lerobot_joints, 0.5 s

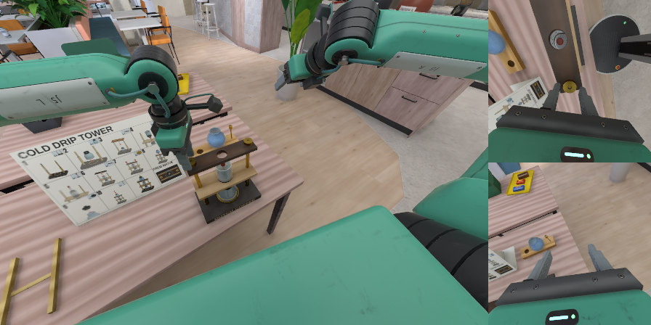R joints 142 68 -120 129 -105 71 65, 546 -321 1139, 71 -2 -71, -3 -100 0, 74. L joints 106 23 -88 115 -74 91 -13, 440 19 1041, 0 0 -100, -97 26 0, 38. Torso joints 575. Base. Camera 127 -28 1362, 61 -21 -77, -33 -94 0
{"right_j1.pos": 141.6, "right_j2.pos": 68.1, "right_j3.pos": -120.2, "right_j4.pos": 129.5, "right_j5.pos": -104.6, "right_j6.pos": 71.2, "right_j7.pos": 64.8, "right_grip.pos": 67, "left_j1.pos": 105.7, "left_j2.pos": 23.4, "left_j3.pos": -88.1, "left_j4.pos": 115.1, "left_j5.pos": -73.7, "left_j6.pos": 91.2, "left_j7.pos": -12.7, "left_grip.pos": 35, "t1.pos": 575.0, "forward.pos": 0.0, "left.pos": 0.0, "turn_left.pos": 0.0}

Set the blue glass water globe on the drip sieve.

{"right_j1.pos": 129.4, "right_j2.pos": 57.1, "right_j3.pos": -121.1, "right_j4.pos": 125.3, "right_j5.pos": -113.7, "right_j6.pos": 57.7, "right_j7.pos": 68.0, "right_grip.pos": 67, "left_j1.pos": 104.1, "left_j2.pos": 43.0, "left_j3.pos": -86.1, "left_j4.pos": 121.9, "left_j5.pos": -74.9, "left_j6.pos": 88.6, "left_j7.pos": -10.8, "left_grip.pos": 40, "t1.pos": 575.6, "forward.pos": 0.0, "left.pos": 0.0, "turn_left.pos": 0.0}
